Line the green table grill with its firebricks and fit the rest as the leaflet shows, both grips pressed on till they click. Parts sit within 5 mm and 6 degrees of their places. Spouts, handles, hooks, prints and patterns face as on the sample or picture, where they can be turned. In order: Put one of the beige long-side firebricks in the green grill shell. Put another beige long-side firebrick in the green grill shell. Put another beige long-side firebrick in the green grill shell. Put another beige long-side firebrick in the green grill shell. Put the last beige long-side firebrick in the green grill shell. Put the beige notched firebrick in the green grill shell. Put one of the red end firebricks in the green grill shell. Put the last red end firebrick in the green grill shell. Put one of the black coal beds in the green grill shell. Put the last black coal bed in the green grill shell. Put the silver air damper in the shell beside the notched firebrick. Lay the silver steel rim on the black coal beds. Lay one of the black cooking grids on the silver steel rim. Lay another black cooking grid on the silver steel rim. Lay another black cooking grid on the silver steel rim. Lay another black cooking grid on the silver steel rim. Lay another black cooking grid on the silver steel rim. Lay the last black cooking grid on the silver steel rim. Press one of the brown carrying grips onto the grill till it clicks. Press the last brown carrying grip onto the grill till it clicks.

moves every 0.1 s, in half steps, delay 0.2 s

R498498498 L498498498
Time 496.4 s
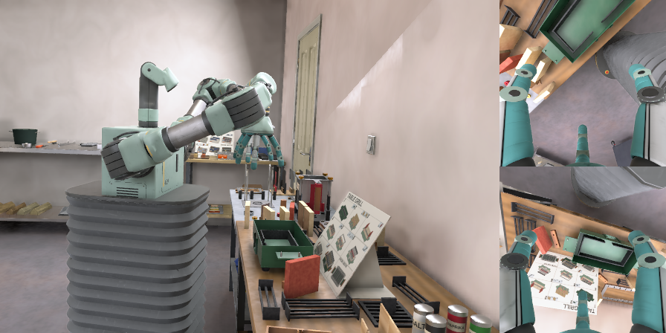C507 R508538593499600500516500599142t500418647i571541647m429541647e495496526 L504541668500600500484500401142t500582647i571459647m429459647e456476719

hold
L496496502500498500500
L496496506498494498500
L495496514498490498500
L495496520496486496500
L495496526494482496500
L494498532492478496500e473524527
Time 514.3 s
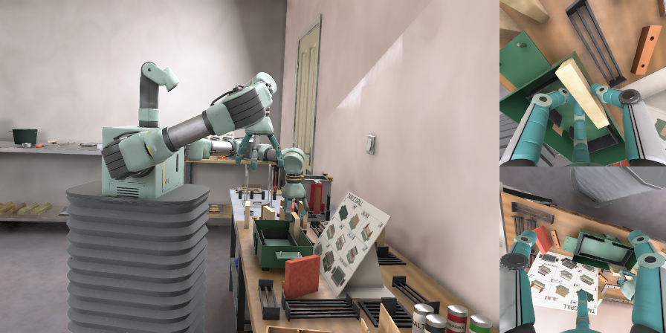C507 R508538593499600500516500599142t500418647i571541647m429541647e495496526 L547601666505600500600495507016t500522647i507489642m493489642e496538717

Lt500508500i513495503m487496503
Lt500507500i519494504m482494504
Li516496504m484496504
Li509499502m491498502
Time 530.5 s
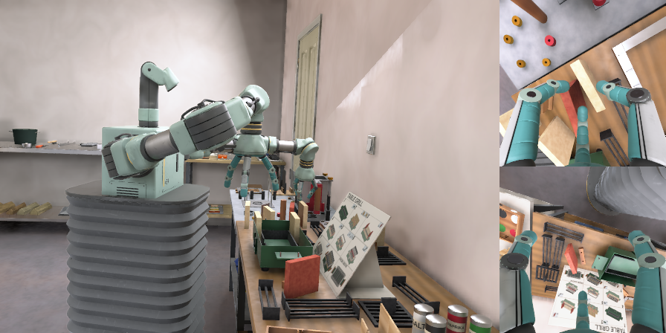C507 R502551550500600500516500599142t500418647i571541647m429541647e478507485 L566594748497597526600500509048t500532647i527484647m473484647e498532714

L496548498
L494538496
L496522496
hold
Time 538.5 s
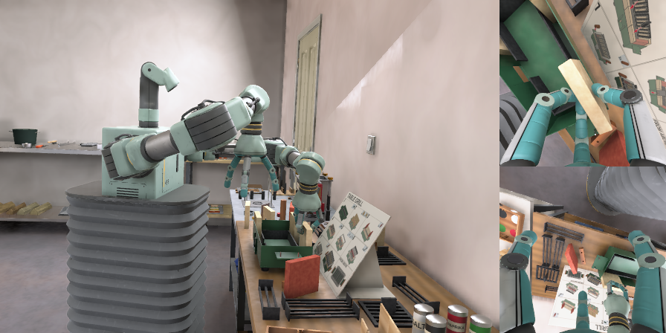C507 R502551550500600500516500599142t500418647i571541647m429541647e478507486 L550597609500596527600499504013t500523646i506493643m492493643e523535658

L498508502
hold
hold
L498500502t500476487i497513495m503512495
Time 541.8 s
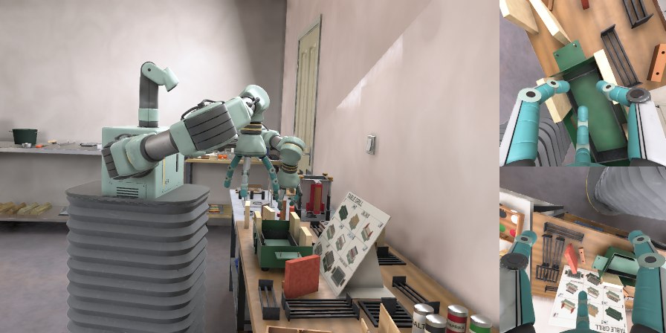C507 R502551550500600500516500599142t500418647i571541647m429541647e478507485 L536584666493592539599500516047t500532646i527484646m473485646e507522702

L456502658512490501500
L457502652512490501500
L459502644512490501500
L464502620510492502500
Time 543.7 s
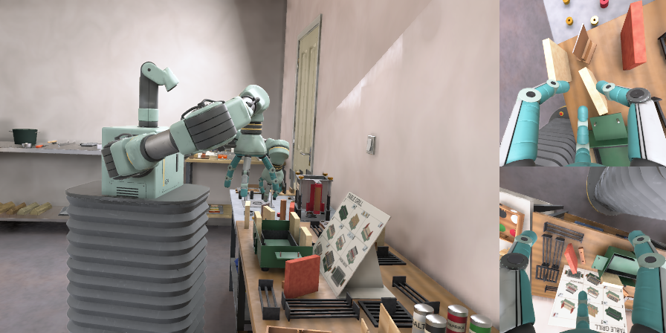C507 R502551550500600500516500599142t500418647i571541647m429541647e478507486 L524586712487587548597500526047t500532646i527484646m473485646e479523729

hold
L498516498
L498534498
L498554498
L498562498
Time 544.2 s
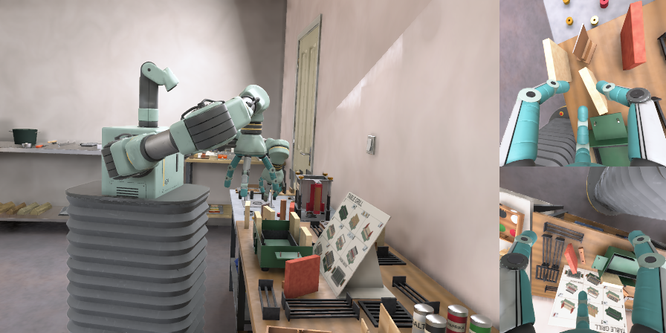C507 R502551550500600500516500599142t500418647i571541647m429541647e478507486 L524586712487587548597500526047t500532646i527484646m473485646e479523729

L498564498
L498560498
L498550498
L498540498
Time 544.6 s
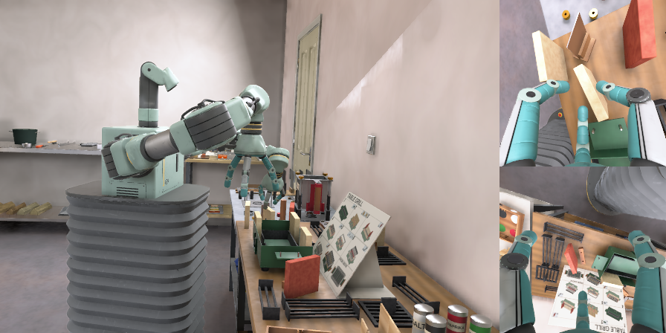C507 R502551550500600500516500599142t500418647i571541647m429541647e478507486 L524595712487587548597500526047t500532646i527484646m473485646e480527729

L498524498
hold
hold
Lt500496500i497502500m504502500
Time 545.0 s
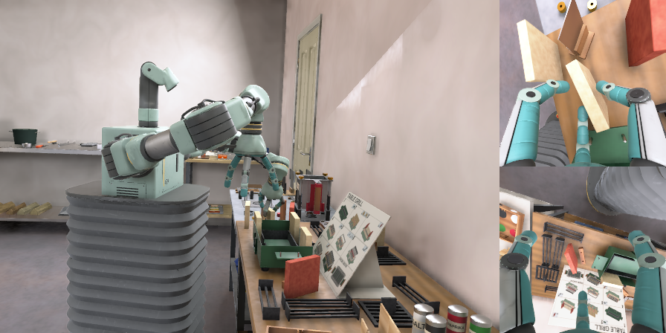C507 R502551550500600500516500599142t500418647i571541647m429541647e478507486 L524603712487587548597500526047t500532646i527484646m473485646e481531728

Lt500488500i490506500m510506500
Lm510506500
Lt500488500i490506500m511506500
Lt500496498i496502498m505503498
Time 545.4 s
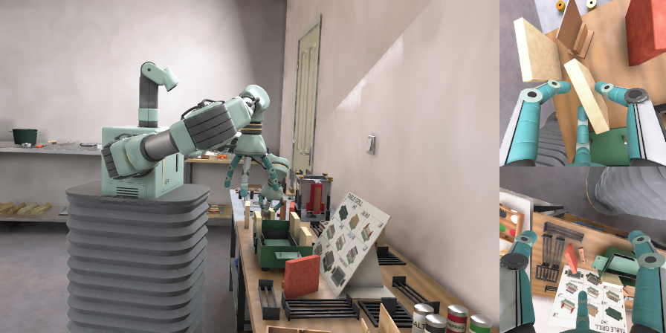C507 R502551550500600500516500599142t500418647i571541647m429541647e478507486 L524604712487587548597500526039t500527647i524486646m476486647e481531728

Lt500487493i486509491m515510491
Lt500478487i476516483m524516482
Lt500475485i476517482m524517481
L498494498t500473485i483517487m517517486
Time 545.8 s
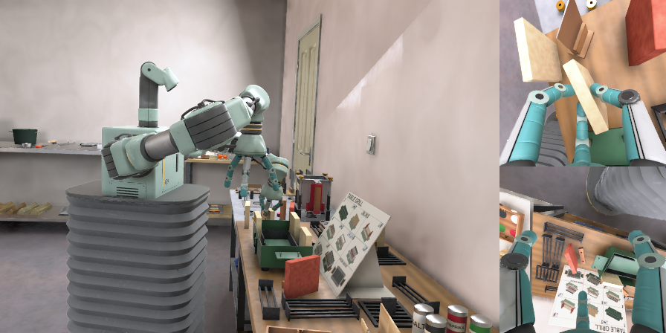C507 R502551550500600500516500599142t500418647i571541647m429541647e478507486 L524604712487587548597500526023t500521647i515489645m485489646e481531728

L498484498i490517491m512518489
L498472498t500475486i491518490e502482498
L498460498t500474486i491519490m511519489
L498456496
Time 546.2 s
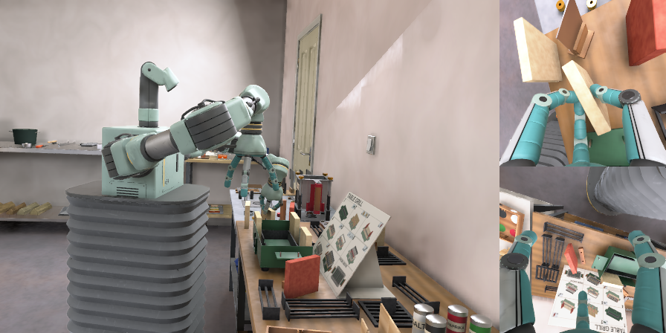C507 R502551550500600500516500599142t500418647i571541647m429541647e478507486 L524604712487587548597500526014t500521646i506490641m493490642e481531729

L498464496i492519491m510520489
hold
L498486498t500473485i493520491m509520490
hold
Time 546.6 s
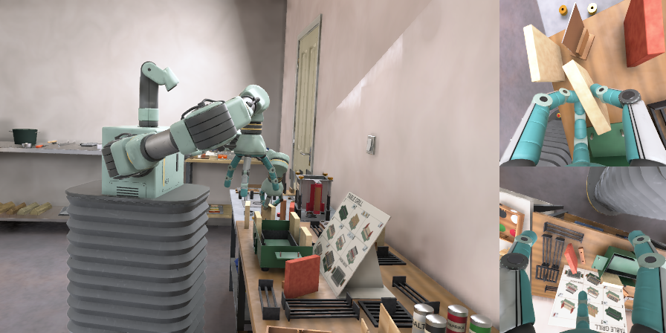C507 R502551550500600500516500599142t500418647i571541647m429541647e478507485 L524598712487587548597500526013t500521646i506491642m494491642e481528729

Lt500472484i495520491m507520489
hold
L498490498i496520492m506521490
L498472498
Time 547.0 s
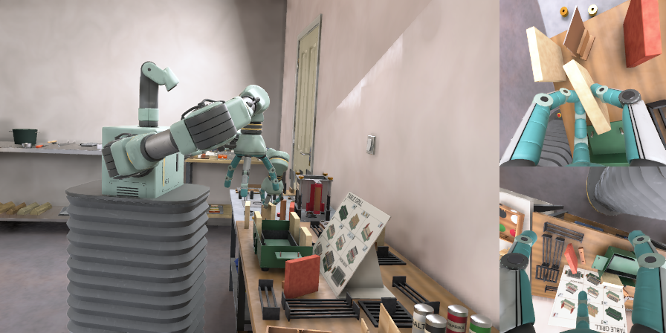C507 R502551550500600500516500599142t500418647i571541647m429541647e478507485 L524597712487587548597500526013t500522646i506491642m494491643e481527729

L498448498i498521492m505521490
L498412498t500471483m504521491
L498382496i499521493m503521491
L499358486
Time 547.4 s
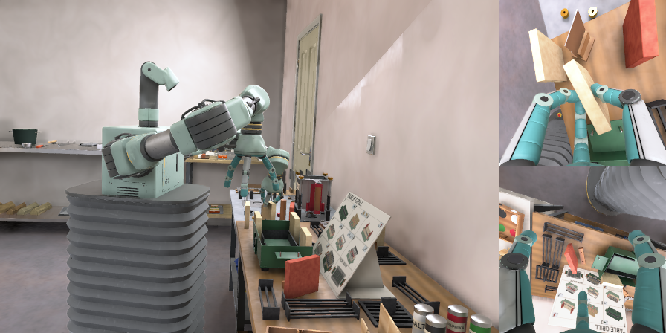C507 R502551550500600500516500599142t500418647i571541647m429541647e478507485 L524595712487587548597500526013t500522646i506491642m493492642e480526729

L505352472502502500500
L517374437502506500500e536414454
L527406401502508500500e563424433
L538442370502512500500e582436416
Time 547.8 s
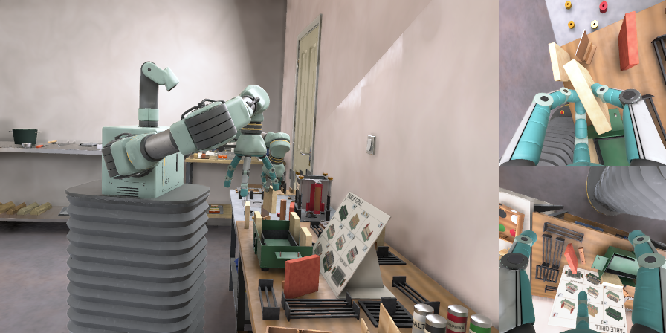C507 R502551550500600500516500599142t500418647i571541647m429541647e478507485 L524576711487587548597500525013t500522646i507492642m493492642e479517728

L543468354500512498500e593448399
L547484348500514498500
L546492346500514498500
L544494344500514498500t500470482i500520493m502521492
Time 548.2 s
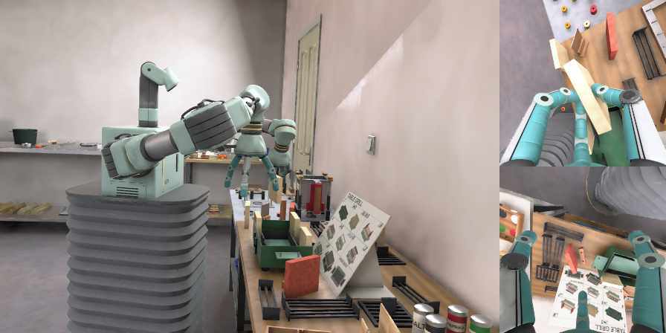C507 R502551550500600500516500599142t500418647i571541647m429541647e478507485 L529565697490586549598500521013t500522646i507492642m493492642e489506717

L544494344498514498500
L544494344498512498500
L544494344498512498500
L543498350500512498500
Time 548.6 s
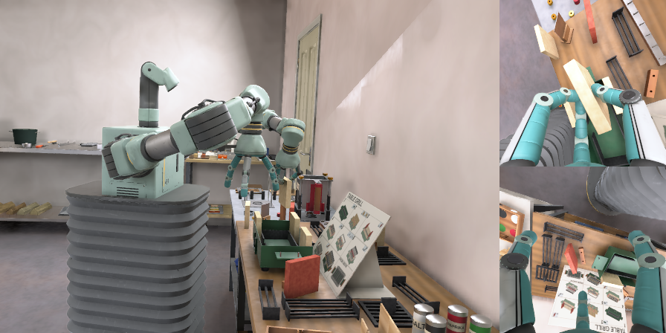C507 R502551550500600500516500599142t500418647i571541647m429541647e478507486 L538564671494586550599499513013t500522646i507492642m493492643e503503700

L541504360500512498500
L531518390500510498500
L520526423500508498500
L510524459
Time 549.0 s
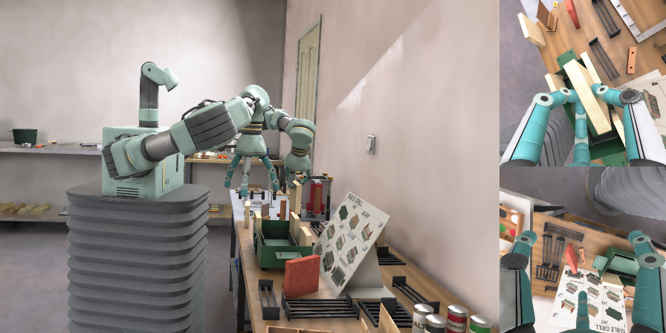C507 R502551550500600500516500599142t500418647i571541647m429541647e478507486 L545564647498586550600499507013t500522646i507492642m493492643e513502679

L503514482
hold
Lt500469481i500520494m502520493
hold
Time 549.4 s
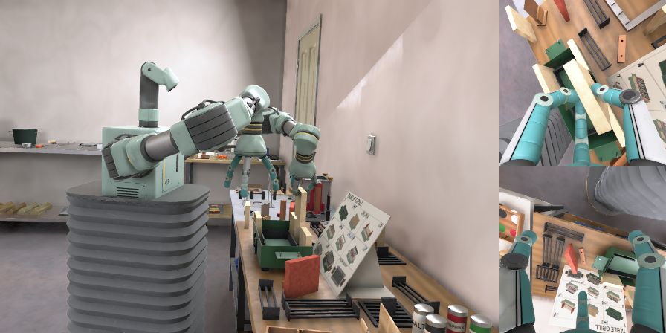C507 R502551550500600500516500599142t500418647i571541647m429541647e478507486 L548568637500586551600498503013t500522646i507492642m493492643e516505670

hold
hold
hold
L498496502
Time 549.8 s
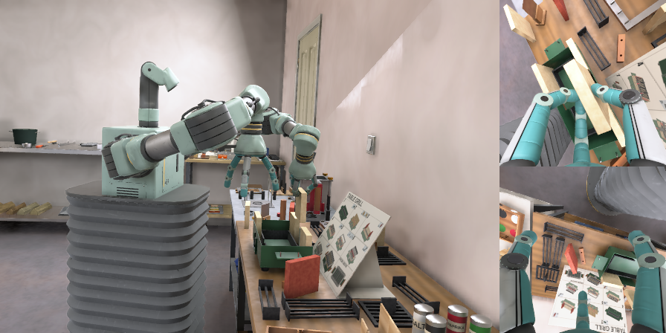C507 R502551550500600500516500599142t500418647i571541647m429541647e478507486 L548569637500586550600498503013t500522646i507492642m493492643e517505670

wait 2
L496504504498500502500
L496512504
L494520504
L496524502
L496518500500498500500
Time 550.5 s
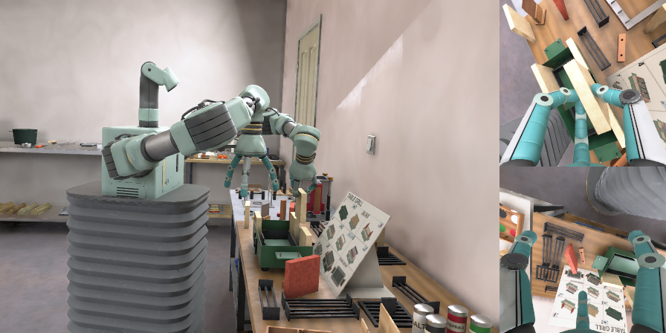C507 R502551550500600500516500599142t500418647i571541647m429541647e478507486 L548570638499587550600499503013t500522646i507492642m493492643e517506670

hold
hold
L496496500500500500500
hold
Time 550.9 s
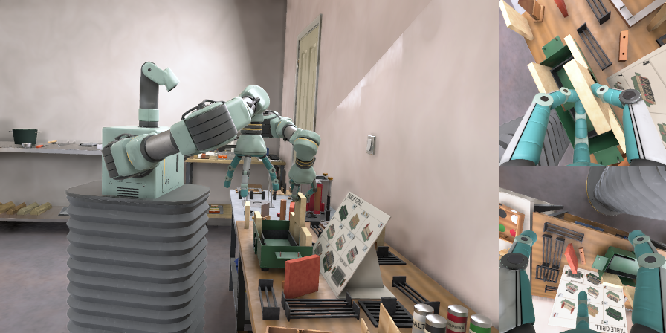C507 R502551550500600500516500599142t500418647i571541647m429541647e478507486 L548573638499587550600499504013t500522646i507492642m493492643e517509671

hold
L498514500
L498532498e510534496
L498552498e514550495
L498560498
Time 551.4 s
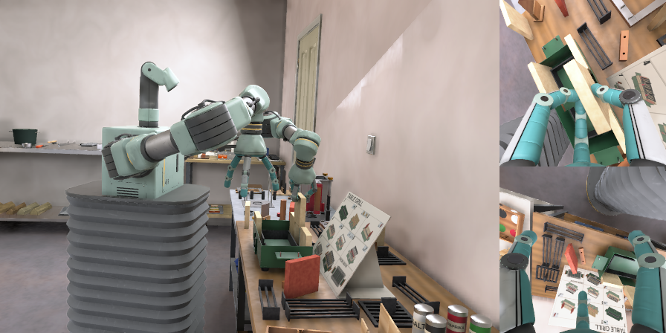C507 R502551550500600500516500599142t500418647i571541647m429541647e478507486 L548574638499587550600499504013t500522646i507492642m493492643e517509671

L500562498
L500560498
L500558500500500500500
L498558500
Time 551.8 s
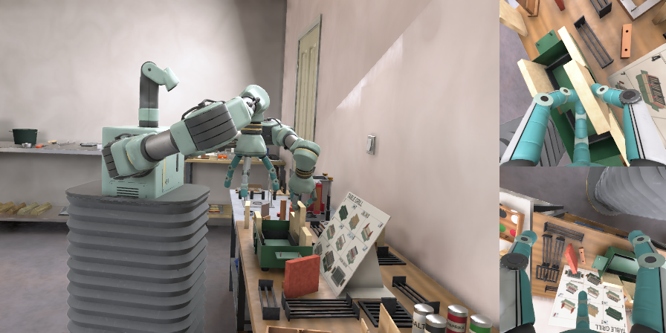C507 R502551550500600500516500599142t500418647i571541647m429541647e478507486 L548583638498587550600500504013t500522646i507492642m493492643e519516671

L496554500
L496548500
L498540500
L498530500
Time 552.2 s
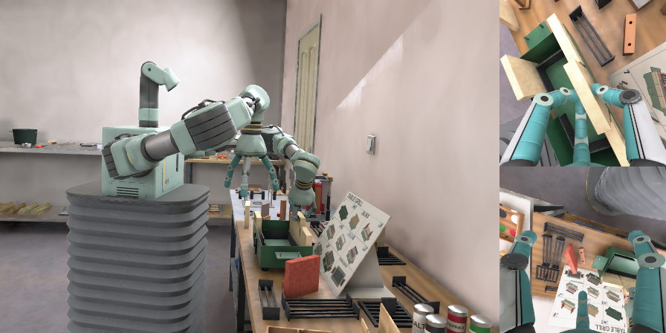C507 R502551550500600500516500599142t500418647i571541647m429541647e478507486 L548593638498587550600500504013t500522646i507492642m493492643e520523670

L498518500
hold
hold
hold
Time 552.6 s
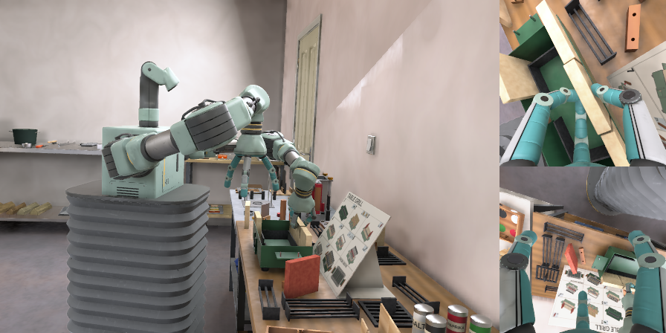C507 R502551550500600500516500599142t500418647i571541647m429541647e478507486 L548599638498587550600500504013t500522646i507492642m493492643e521528670

L498500500t500483492i499510497m502510496
Lt500499500i499500500m501500500
Lt500501500i501499500m499499500
Lt500503500i503499500m497499500
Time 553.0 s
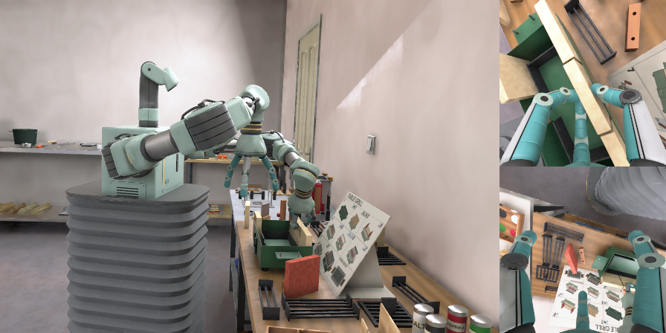C507 R502551550500600500516500599142t500418647i571541647m429541647e478507486 L548599637498587550600500504014t500522646i507491642m493492643e521528670

Lt500503499i504499500m496499500
Lt500507500i512495502m487495502
Lt500509500i517494503m483494503
Lt500505500
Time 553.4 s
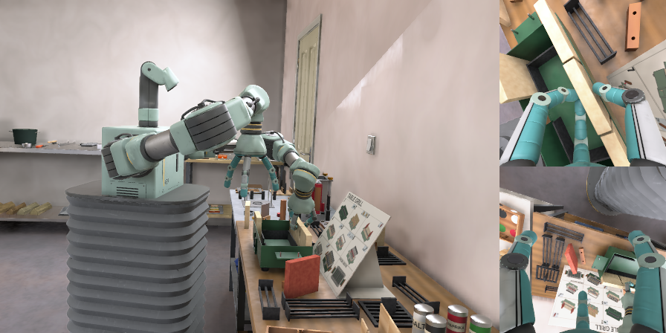C507 R502551550500600500516500599142t500418647i571541647m429541647e478507486 L548599637498587550600500504021t500526646i510490643m490490643e521528670

Lt500501500i509498502m491497502
hold
Li503500501
hold
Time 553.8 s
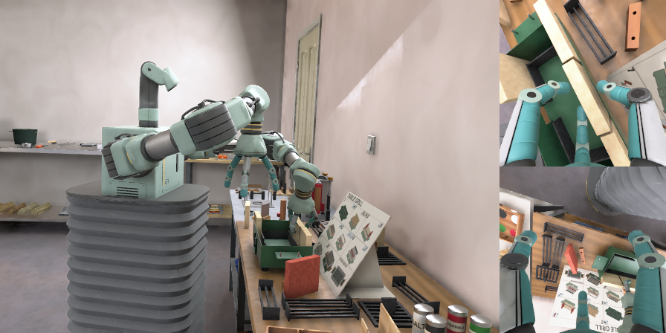C507 R502551550500600500516500599142t500418647i571541647m429541647e478507486 L548599637498587550600500504046t500532647i526484646m474484646e521528670

Lm499500500
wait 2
L498476500
L496456502498502500500
L496436508490508502500
L493430514480518507500
L491436526467530512500
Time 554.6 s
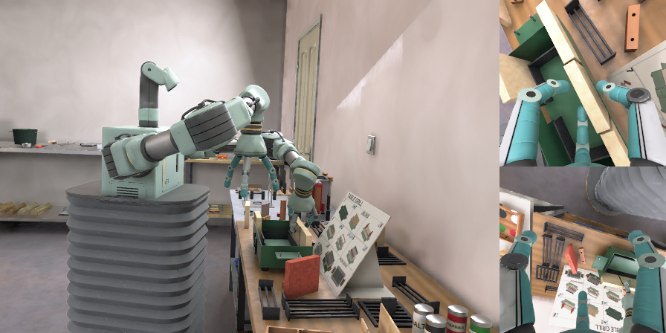C507 R502551550500600500516500599142t500418647i571541647m429541647e478507486 L549597637498587550600500504048t500532647i527485646m473484647e521526670

L490448535457540514500
L488460541447546517500
L488468543443550519500
L488472545441550519500
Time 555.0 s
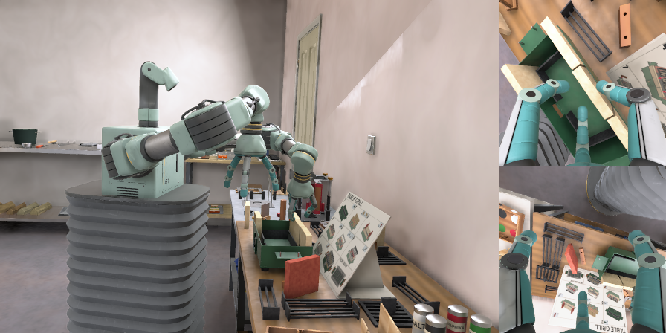C507 R502551550500600500516500599142t500418647i571541647m429541647e478507486 L548589639499592540600503494048t500532647i527485646m473484647e517521681

L488476545443550519500
L490478543443550517500
L490480539447548517500
L492484532455540514500
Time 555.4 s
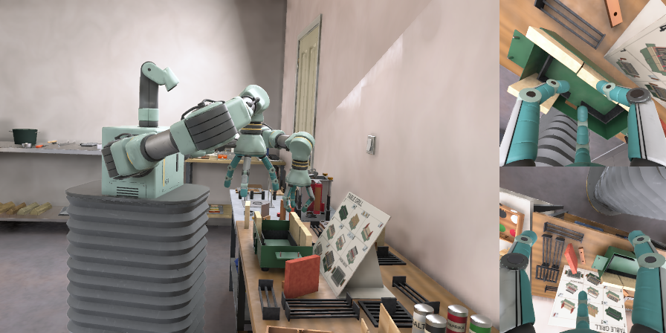C507 R502551550500600500516500599142t500418647i571541647m429541647e478507486 L546584646495600508593507463048t500532647i527485646m473484647e509524700

L493488524464530510500
L495490514478518505500
L496494506488510503500
hold
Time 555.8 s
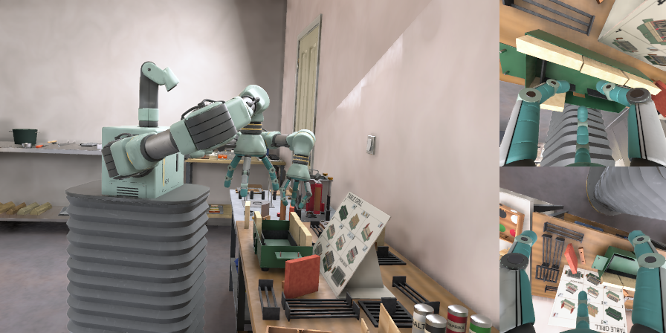C507 R502551550500600500516500599142t500418647i571541647m429541647e478507486 L545581651486598484581502442048t500532647i527485646m473484647e502527709

hold
hold
hold
hold
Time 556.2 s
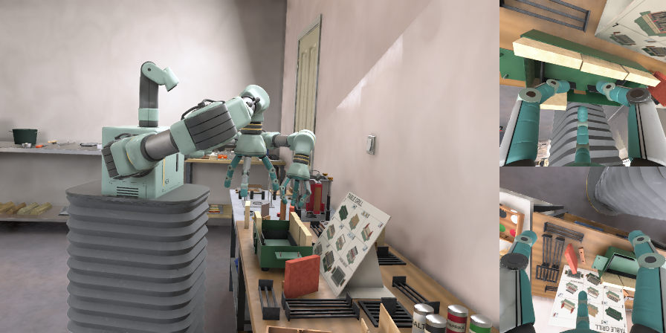C507 R502551550500600500516500599142t500418647i571541647m429541647e478507486 L544581652484597479578500438048t500532647i527485646m473484647e501528711

hold
hold
L498496496
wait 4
B501500503
B502502512
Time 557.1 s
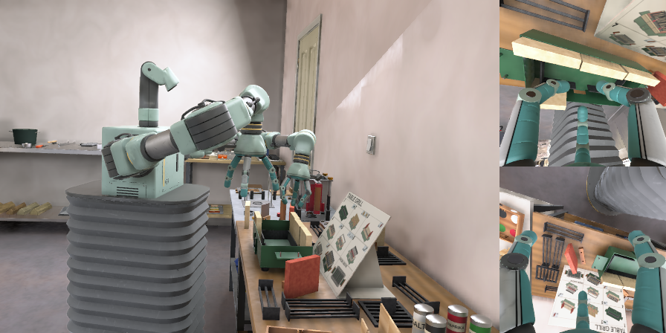C507 R502551550500600500516500599142t500418647i571541647m429541647e478507486 L545581651484597480578500438048t500532647i527485646m473484647e501528711

B504504525
B506507539
B508509551
L498500504 B510511561
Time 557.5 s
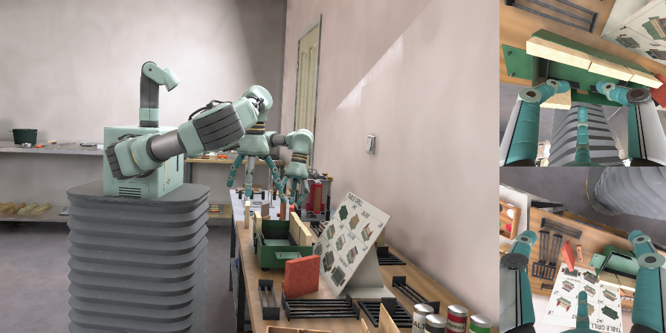C507 R504551553500600500513499599142t500418647i571541647m429541647e483507488 L543581655485597479580500441048t500532647i527485646m473484647e499528714

B511512570
B512513576
B512514579
B512514579
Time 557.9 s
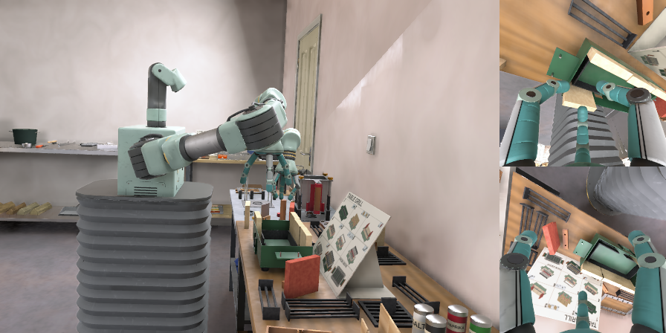C507 R515551573500600500496500600142t500418647i571541647m429541647e505507505 L537581681489597477589500455048t500532647i527485646m473484647e482528730

B512514577
B511513573
B510512567
B509510558
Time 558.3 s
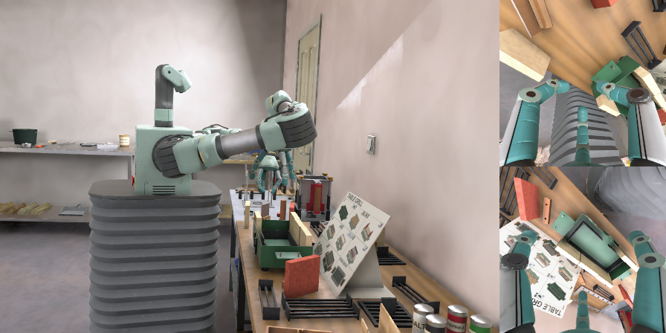C507 R525551606500600500471500596142t500418647i571541647m429541647e530507534 L519581716495597475598500479048t500532647i527485646m473484647e457528748

B508508547
B506506534
B503504521
hold
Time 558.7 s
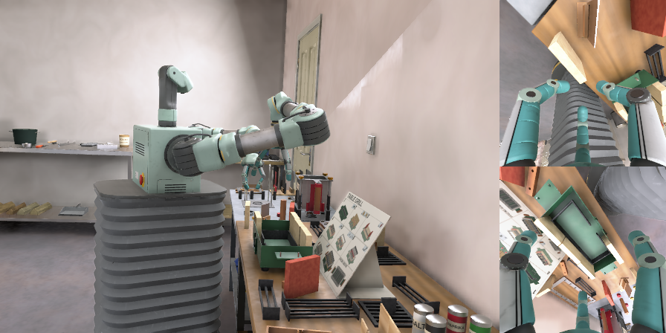C507 R526551627500600500456500590142t500418647i571541647m429541647e544507559 L503581734499597474600500495048t500532647i527485646m473484647e435528757

hold
hold
hold
hold
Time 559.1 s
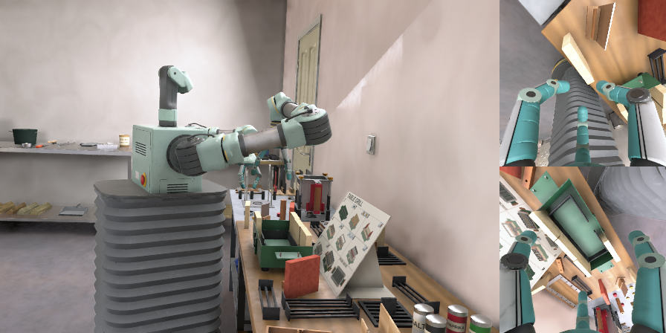C507 R526551630500600500454500589142t500418647i571541647m429541647e546507564 L500581737500597474600500497048t500532647i527485646m473484647e430528759

hold
hold
hold
hold
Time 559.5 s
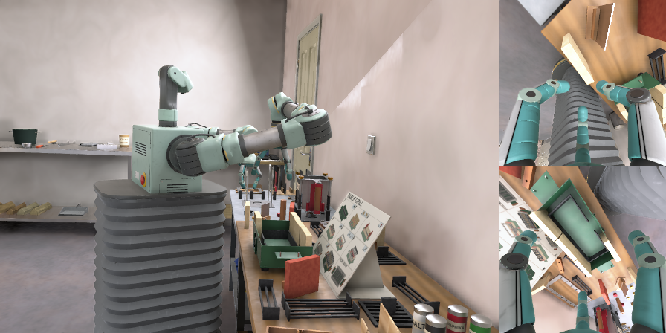C507 R526551630500600500454500589142t500418647i571541647m429541647e546507564 L500581737500597474600500497048t500532647i527485646m473484647e430528759

L498520498
L498544498
L498570500
L498580500
L498582500
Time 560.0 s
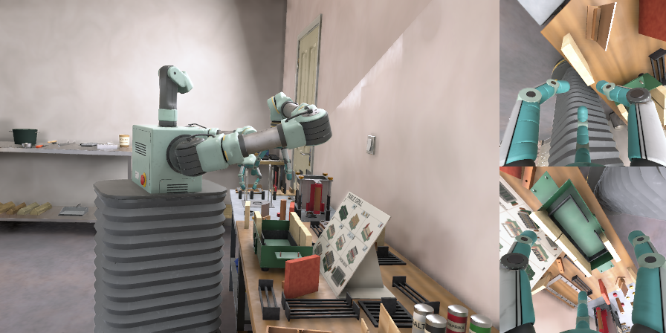C507 R526551630500600500454500589142t500418647i571541647m429541647e546507564 L500583737499597474600500497048t500532647i527485646m473484647e430529759

L498576498
L498564498
L500550498
L500530498
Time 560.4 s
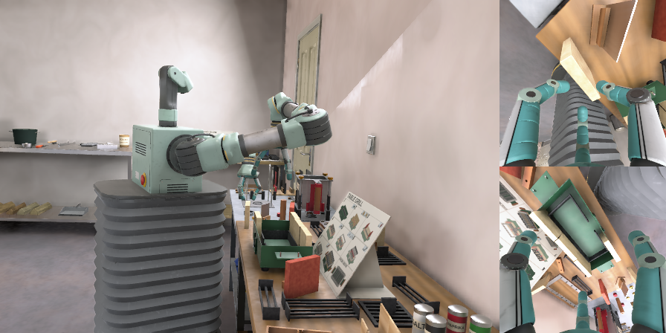C507 R526551630500600500454500589142t500418647i571541647m429541647e546507564 L500596737499597474600500497048t500532647i527485646m473484647e430535759

hold
hold
Lt500496500i497502500m503502500
Lt500488500i490505500m510506500
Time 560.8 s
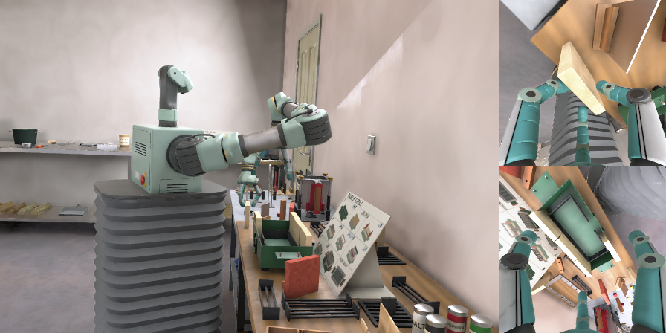C507 R526551630500600500454500589142t500418647i571541647m429541647e546507564 L500603737499597474600500497048t500532647i527485646m473484647e430539759

L498498498t500488500i490505500m510506500
Lt500488500i490506500m511506500
Lt500498499i498501499m502502499
Lt500490494i488508492m512508492
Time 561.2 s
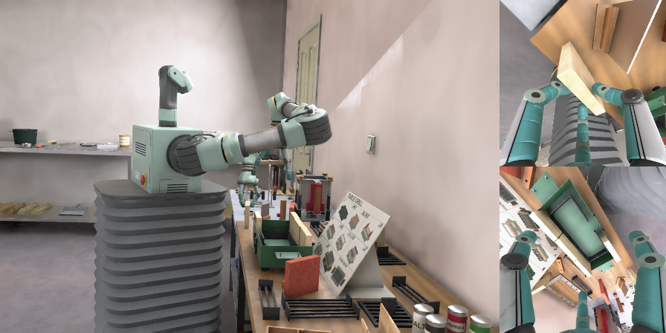C507 R526551630500600500454500589142t500418647i571541647m429541647e546507564 L500603737500597474600500497035t500525647i522487647m478487647e430539759

Lt500481489i478515484m522515484
Lt500476486i475517481m525517481
L498494496t500475486i483515488m517516487
L498484496t500472485i489516491m511517491
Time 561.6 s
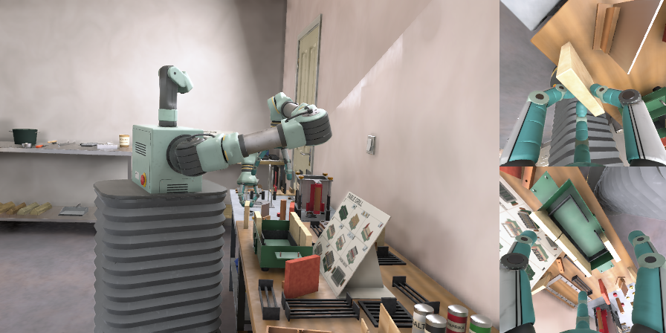C507 R526551630500600500454500589142t500418647i571541647m429541647e546507564 L500603737500597474600500497018t500521646i511490643m489490643e430539759

L498472496t500474485i490517491m510518491
L500460498t500474486i490518490m509519490
L500458498
L500464498i491518490
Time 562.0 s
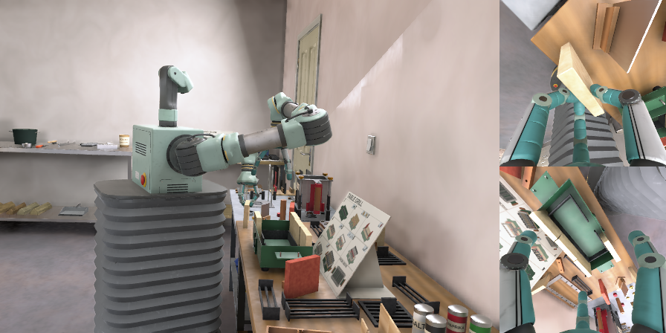C507 R526551630500600500454500589142t500418647i571541647m429541647e546507564 L500602737499597474600500497013t500521646i507490641m494490642e430538759

Li492519491m508520490
hold
Lt500473485i493519491m506520491
hold
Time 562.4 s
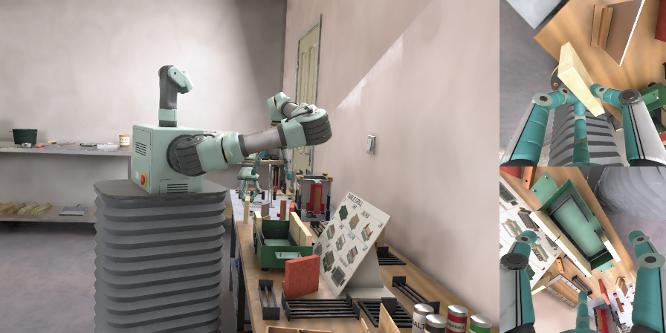C507 R526551630500600500454500589142t500418647i571541647m429541647e546507564 L500597737499597474600500497013t500521646i507491642m494491642e430536759

Lt500472484i495519491m505520491
L500490498
L498472496i496520492m504521492
L500444494
L499406486t500472483i497520492m502521492
